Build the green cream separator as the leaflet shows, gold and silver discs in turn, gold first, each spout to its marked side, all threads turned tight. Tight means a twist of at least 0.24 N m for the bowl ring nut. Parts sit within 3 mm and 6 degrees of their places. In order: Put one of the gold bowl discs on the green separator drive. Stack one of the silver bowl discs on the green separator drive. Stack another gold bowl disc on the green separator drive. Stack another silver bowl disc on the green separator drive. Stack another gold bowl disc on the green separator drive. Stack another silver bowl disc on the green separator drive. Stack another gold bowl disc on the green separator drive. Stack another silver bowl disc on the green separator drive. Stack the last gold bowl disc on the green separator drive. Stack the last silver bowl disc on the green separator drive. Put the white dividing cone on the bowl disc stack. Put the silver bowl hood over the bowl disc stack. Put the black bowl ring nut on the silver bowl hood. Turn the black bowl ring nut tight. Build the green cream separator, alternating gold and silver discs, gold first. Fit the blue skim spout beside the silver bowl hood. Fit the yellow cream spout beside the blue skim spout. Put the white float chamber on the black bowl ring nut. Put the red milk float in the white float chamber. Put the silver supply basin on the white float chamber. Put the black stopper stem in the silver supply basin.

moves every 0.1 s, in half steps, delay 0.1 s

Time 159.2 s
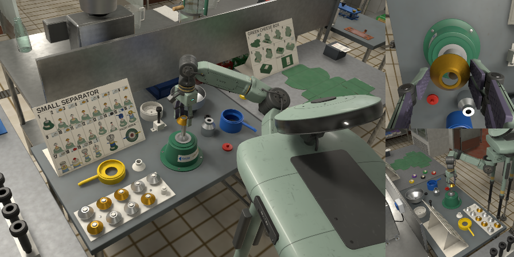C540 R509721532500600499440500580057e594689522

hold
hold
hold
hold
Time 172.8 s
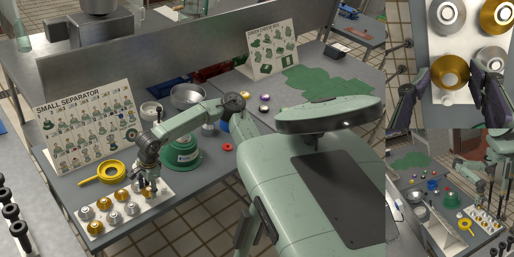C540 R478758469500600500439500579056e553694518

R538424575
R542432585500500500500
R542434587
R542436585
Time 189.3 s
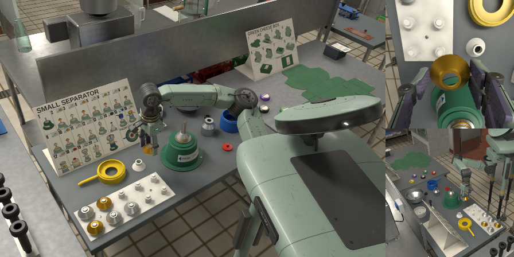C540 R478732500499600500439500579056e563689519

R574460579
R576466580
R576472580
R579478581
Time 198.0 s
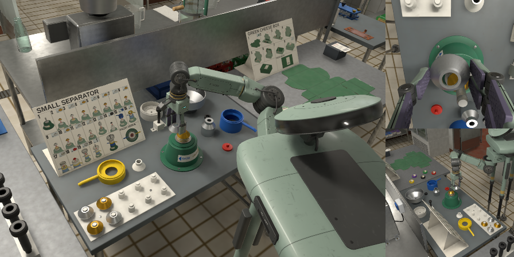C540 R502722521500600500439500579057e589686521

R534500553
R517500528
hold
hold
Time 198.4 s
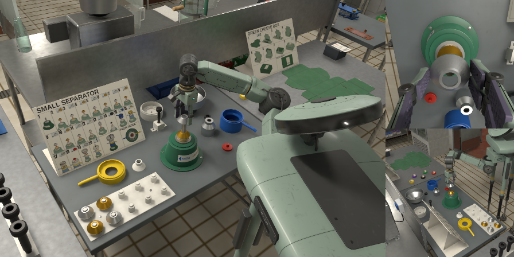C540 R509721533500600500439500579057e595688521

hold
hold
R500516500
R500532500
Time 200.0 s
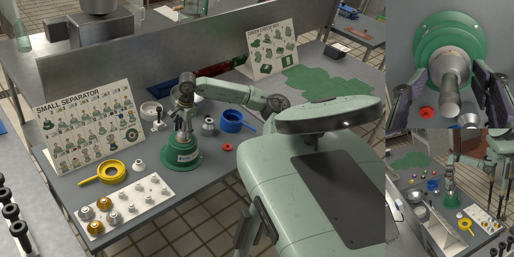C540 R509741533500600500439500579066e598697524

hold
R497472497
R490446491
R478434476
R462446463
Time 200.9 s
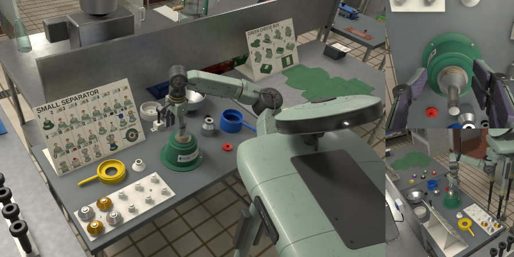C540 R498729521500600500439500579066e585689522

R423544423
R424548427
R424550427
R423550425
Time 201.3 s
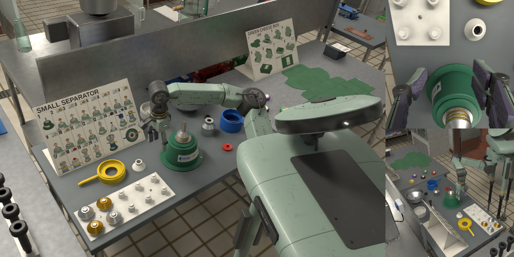C540 R482737505501600500439500579066e569690521

R423548425
R421546424
R422542425
R419540420
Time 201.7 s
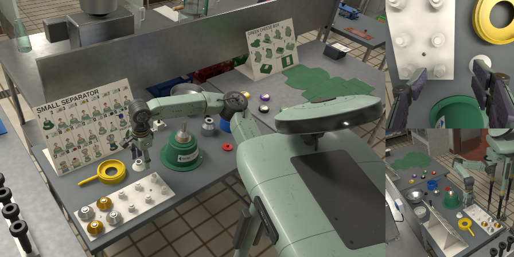C540 R467747490501600500439500579066e552694517

R419536420
R417534421
R418532422
R423528423
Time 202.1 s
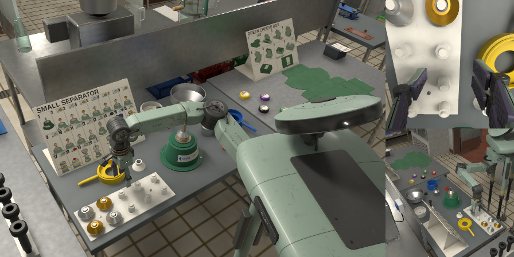C540 R450755473501600500439500579066e533697508

R433522434
R450514453
R473506474
R490500491
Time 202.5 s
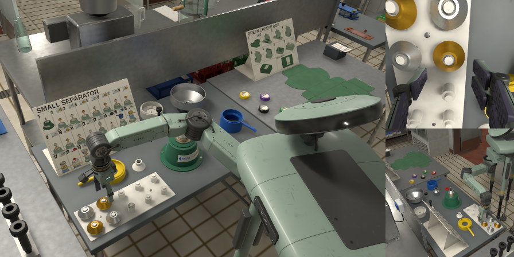C540 R437760460501600500439500579066e519701496

hold
hold
R501522502499498503500
R501542502
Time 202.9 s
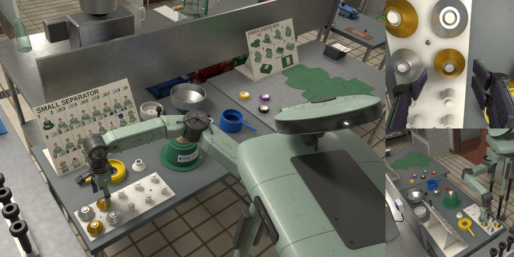C540 R435760458500600500439500579066e518701495

R501550502
R498542501
R500526500
R500512500
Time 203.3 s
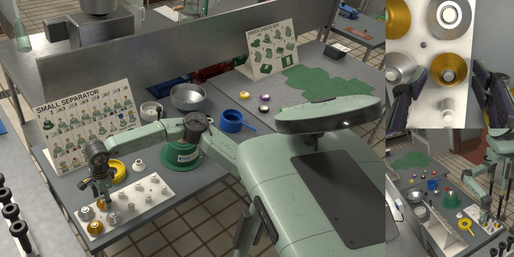C540 R435768459499600500439500579066e518705497

hold
hold
R500500500500500500489
hold
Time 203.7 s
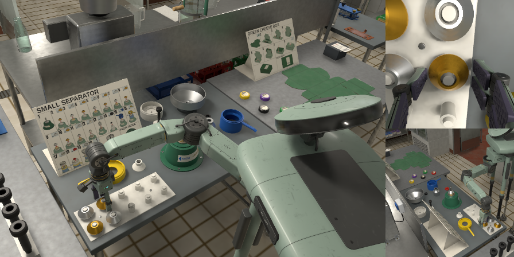C540 R435770459499600500438500579066e518706497

hold
hold
hold
hold
R500476500500500500497
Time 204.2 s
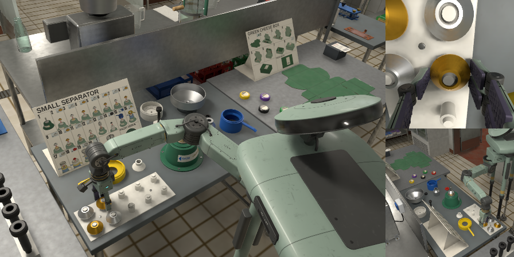C540 R435770459499600500438500579057e518706497

R503450501
R516428513
R531424531
R547426548
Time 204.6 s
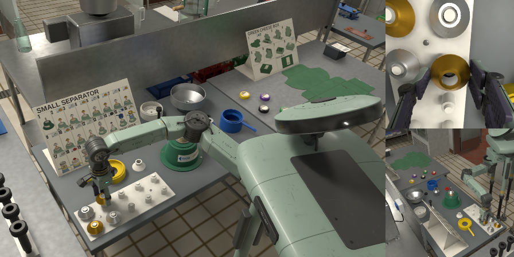C540 R436762459499600500438500579057e519702497

R556432555
R563438563e565474545
R569444566
R569450567
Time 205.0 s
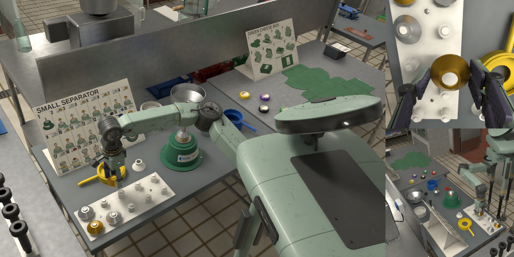C540 R447747471499600500438499579057e531695505

R570450569
R570452569
R571454571
R573458570
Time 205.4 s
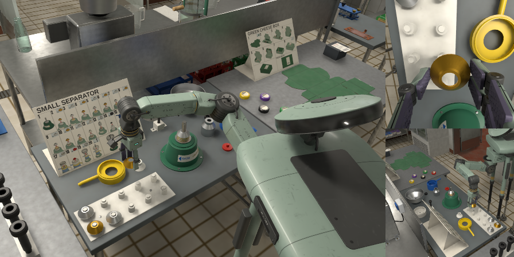C540 R461737485499600500439499579056e547690514

R574460574
R576462573
R573466572
R574470574
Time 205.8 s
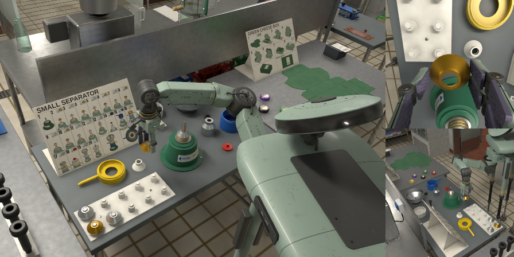C540 R476728500499600500438500579056e563687519

R577476575
R579480576
R577484575
R577488577
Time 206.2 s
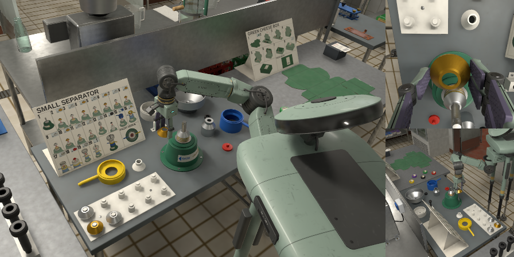C540 R492723515499600499438500579056e579687522

R574492574
R560498560
R545500545
R525502525
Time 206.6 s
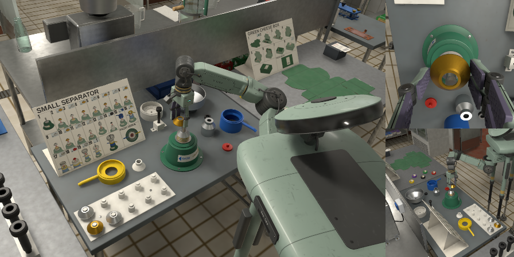C540 R506721530499600499439500579056e592689522

hold
hold
hold
hold
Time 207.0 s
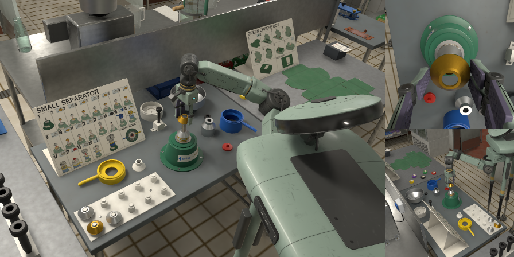C540 R509721533499600499438500579056e594690522

R500514500
R500530500501500497500
R500540500
R499542498500500500500
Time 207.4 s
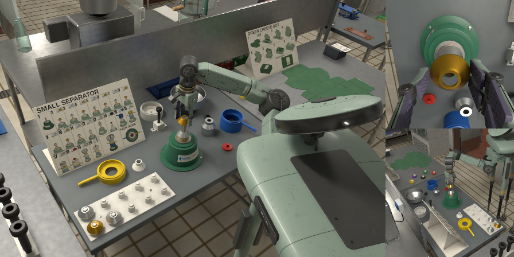C540 R509724533500600500439500579056e595691523

R502548499
R502554499
R500550500
R498540501
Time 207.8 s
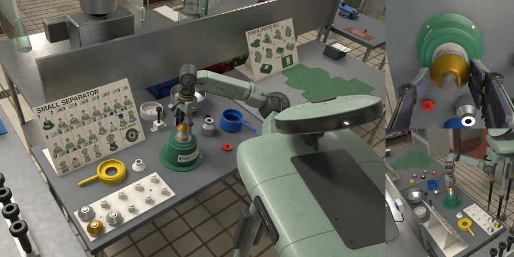C540 R509734533500600500438500579056e596695524

R500524500
R500512500500500500510
hold
R500500500
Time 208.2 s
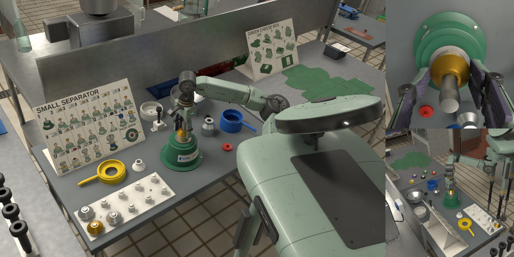C540 R509740533500600500439500579057e597698525

hold
hold
hold
R499474496
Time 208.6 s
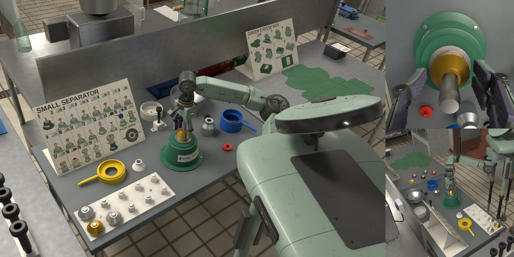C540 R509740533500600500439500579067e597698525

R495450491
R483438479
R472446462
R457464439
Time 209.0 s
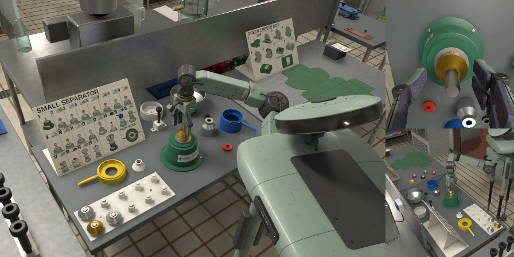C540 R507730530500600500439500579067e595694524

R447488424
R439512414
R438528413
R438540413
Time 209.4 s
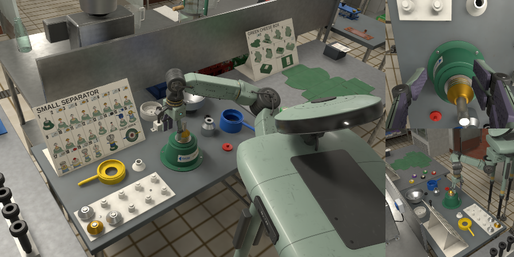C540 R496729514500600500439500579067e585690523

R441544416
R442548417
R440548418
R439546416
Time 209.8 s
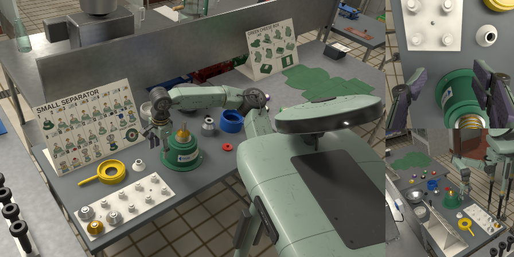C540 R485738497501600500439500579067e572690522

R441544416e421516486
R441542416e420518482
R439540414
R439538416
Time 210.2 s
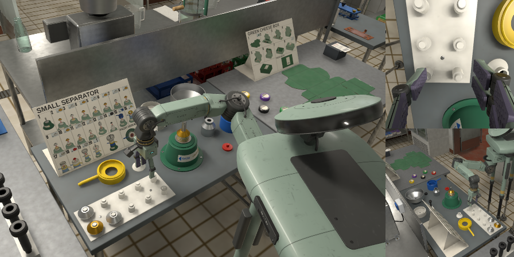C540 R472747479501600500439500579067e555693519

R438536413
R437534411
R439530414
R438528413
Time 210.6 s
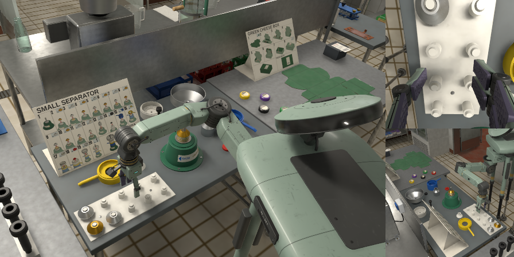C540 R460755461501600500439501579067e538696511

R439526416
R451520429
R462512446
R481506473501502502500
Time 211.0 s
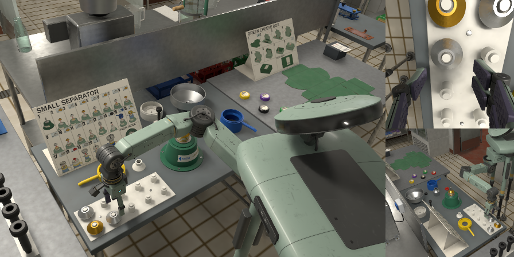C540 R449759445501600500438501579067e523698500

hold
R500500500
hold
R500502500
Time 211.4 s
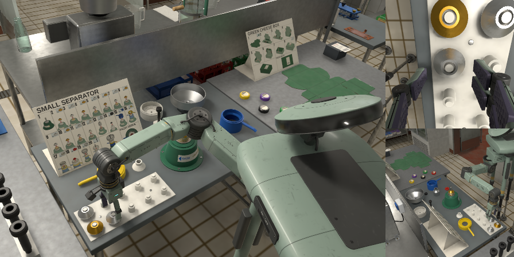C540 R447760443500600500439500579067e520699497

R500520500
R501538502
R500548500
R500542500
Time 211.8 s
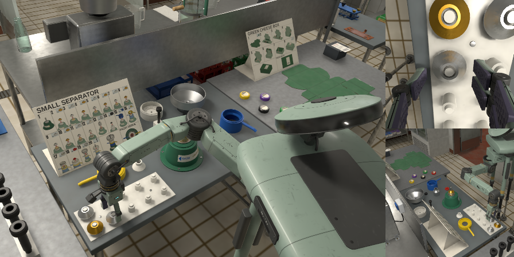C540 R447765443500600500439500579067e520701497

R500526500
R500512500
hold
hold
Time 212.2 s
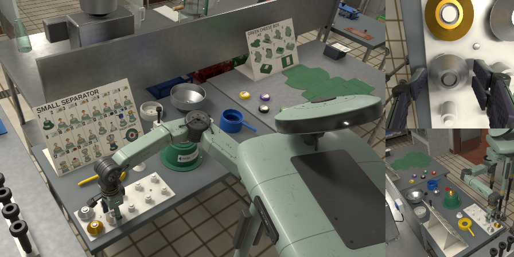C540 R447770443500600500439500579067e519703498

R501500502498500501488
hold
R500500500
hold
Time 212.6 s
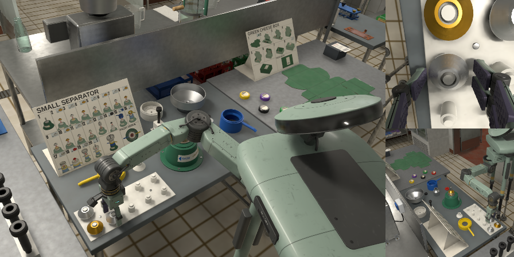C540 R447770443500600499439500579067e520704498

hold
hold
hold
hold
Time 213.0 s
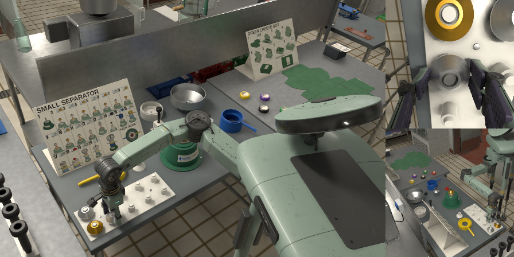C540 R447770443500600499439500579057e520704498

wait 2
R501474502
R501448504
R512426519
R525420535
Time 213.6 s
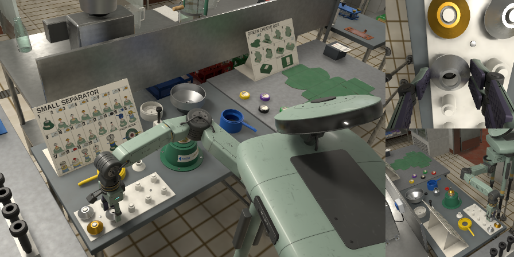C540 R448763444500600499439500579057e520701498

R541422555
R550428568
R554438578
R557446581
